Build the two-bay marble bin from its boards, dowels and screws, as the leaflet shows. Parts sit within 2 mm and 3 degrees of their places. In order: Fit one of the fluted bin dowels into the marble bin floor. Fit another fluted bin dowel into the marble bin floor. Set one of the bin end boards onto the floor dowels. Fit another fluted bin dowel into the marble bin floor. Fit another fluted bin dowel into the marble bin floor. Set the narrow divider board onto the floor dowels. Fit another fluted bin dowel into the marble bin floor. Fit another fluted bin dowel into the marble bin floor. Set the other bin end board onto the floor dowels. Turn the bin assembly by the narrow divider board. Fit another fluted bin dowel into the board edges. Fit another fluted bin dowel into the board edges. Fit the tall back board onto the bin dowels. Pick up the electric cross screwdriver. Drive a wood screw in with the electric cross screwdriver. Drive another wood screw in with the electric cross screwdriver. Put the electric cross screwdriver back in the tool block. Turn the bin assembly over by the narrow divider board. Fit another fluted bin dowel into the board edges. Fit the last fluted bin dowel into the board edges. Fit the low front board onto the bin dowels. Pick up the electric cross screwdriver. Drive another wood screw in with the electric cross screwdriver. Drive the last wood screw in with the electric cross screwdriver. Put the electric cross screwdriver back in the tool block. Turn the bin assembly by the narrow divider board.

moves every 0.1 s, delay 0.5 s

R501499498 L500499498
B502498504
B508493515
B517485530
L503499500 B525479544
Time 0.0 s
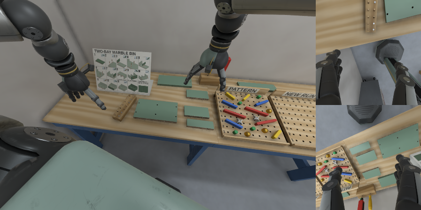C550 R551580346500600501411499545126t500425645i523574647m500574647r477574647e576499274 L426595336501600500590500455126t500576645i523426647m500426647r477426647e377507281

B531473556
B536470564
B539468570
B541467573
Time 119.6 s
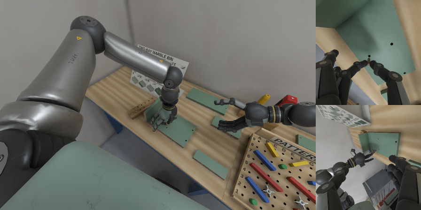C550 R568602320422550537534584458097t500442645i523557647m500557647r477557647e640544218 L514641334500600500596500527003t500512645i523423645m500491647r477422645e449534345

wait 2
L500504499
L500508498
L500510498
L500509499
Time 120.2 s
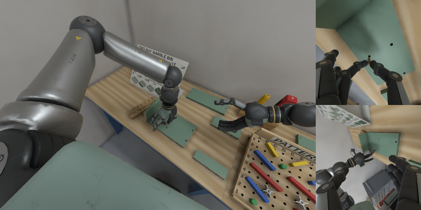C550 R568602320422550537534584458097t500442645i523557647m500557647r477557647e640544218 L513641334500600500596500527003t500512645i523423645m500491647r477422645e448534345

L500506499
L499503499
L499501499
hold
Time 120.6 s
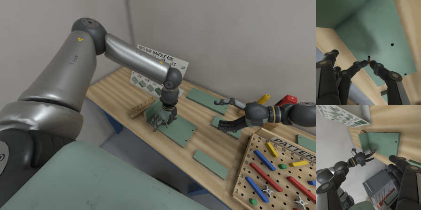C550 R568602320422550537534584458097t500442645i523557647m500557647r477557647e640544218 L514644334500600500596500527003t500512645i523423645m500491647r477422645e449536346

hold
L499500500
L499502500
L499502500
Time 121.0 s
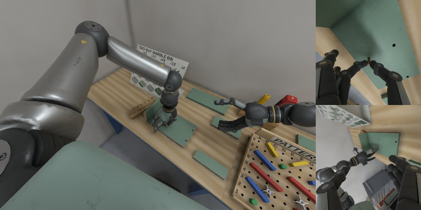C550 R568602320422550537534584458097t500442645i523557647m500557647r477557647e640544218 L514646334500600500596500527003t500512645i523423645m500491647r477422645e450537346

L499502499
L499502499
L499502499
L499499499
L499499500
hold
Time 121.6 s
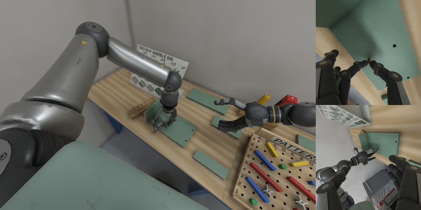C550 R568602320422550537534584458097t500442645i523557647m500557647r477557647e640544218 L514647334500600500596500527003t500512645i523423645m500491647r477422645e450538346

hold
hold
hold
hold
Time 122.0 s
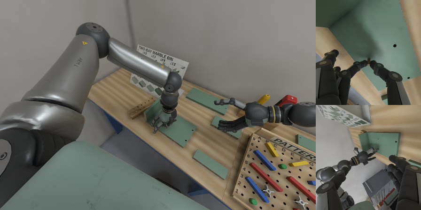C550 R568602320422550537534584458097t500442645i523557647m500557647r477557647e640544218 L514647334500600500596500527003t500512645i523423645m500491647r477422645e450538346

L500500499
hold
L499501499
hold
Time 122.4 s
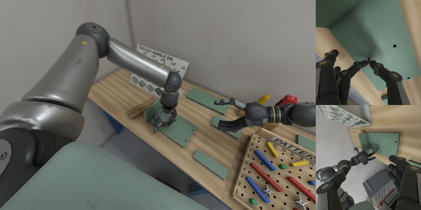C550 R568602320422550537534584458097t500442645i523557647m500557647r477557647e640544218 L514647334500600500596500527003t500512645i523423645m500491647r477422645e450538346

L499501500
L499501500
L499501500
L499502500
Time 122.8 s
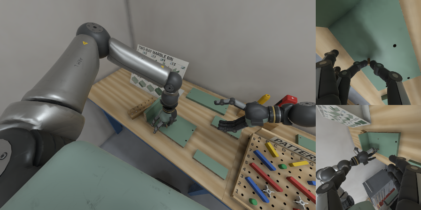C550 R568602320422550537534584458097t500442645i523557647m500557647r477557647e640544218 L514647334500600500596500527003t500512645i523423645m500491647r477422645e451538346

hold
L499502500
L499499500
hold
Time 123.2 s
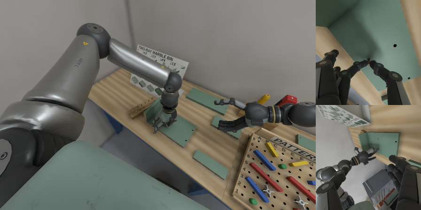C550 R568602320422550537534584458097t500442645i523557647m500557647r477557647e640544218 L514648334500600500596500527003t500512645i523423645m500491647r477422645e451539346

L499500500
hold
hold
hold
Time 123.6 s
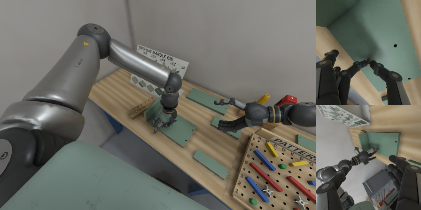C550 R568602320422550537534584458097t500442645i523557647m500557647r477557647e640544219 L514648334500600500596500527003t500512645i523423645m500491647r477422645e451539346

L499500500500501500500t500493497m500509497
Lt500497499m500504499
Lt500501500m500499500
L499499500500499500500
L498495499t500501500
L497491498t500501500m500500499
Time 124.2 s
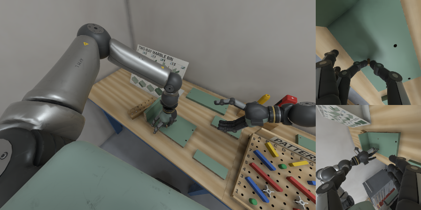C550 R568602320422550537534584458097t500442645i523557647m500557647r477557647e640544218 L514648334500600500597500526003t500512645i523423645m500491647r477422645e451539346

L494489497t500503500m500498500
L492491497t500505500i500494497m500494500r500494497
L490495496i500485492r500486492
L491498496i500483491r500481489
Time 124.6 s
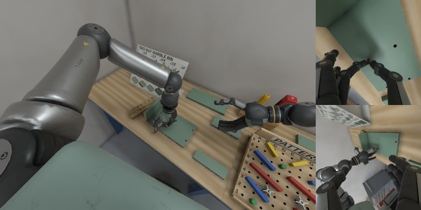C550 R568602320422550537534584458097t500442645i523557647m500557647r477557647e640544218 L514647334500600500596500527006t500513645i523423645m500490647r477422645e451538346

L494499497t500501500i500484490r500485490
L497500499i500488491r500488491
L498502500i500494495r500495496
L499504499i500494494
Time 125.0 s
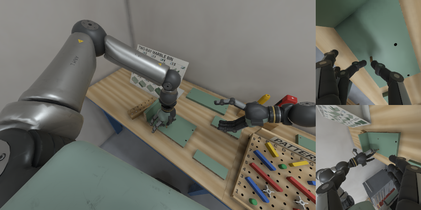C550 R568602320422550537534584458097t500442645i523557647m500557647r477557647e640544218 L511644333500600500596500527013t500517645i523418643m500486647r477417643e447536346

L499504499i500496496r500496496
L498506499r500497497
L498508499t500501500i500496496
L498508499i500496496r500498498
